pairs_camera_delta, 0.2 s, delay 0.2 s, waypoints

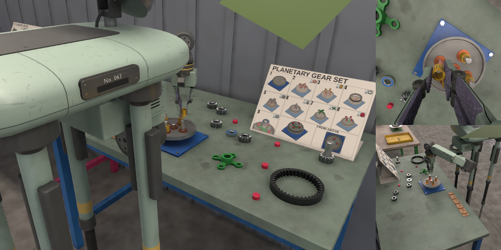R -14 -59 1158, -1 90 43, -99 -6 11, 20. Base. Camera 600, 1 -90 -44

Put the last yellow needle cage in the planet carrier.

position x=-3 y=+9 z=+14 rotation rx=+0.3 ry=-0.5 rz=-0.2 grip=-9 | base forward=+0 left=+0 turn_left=+0.0
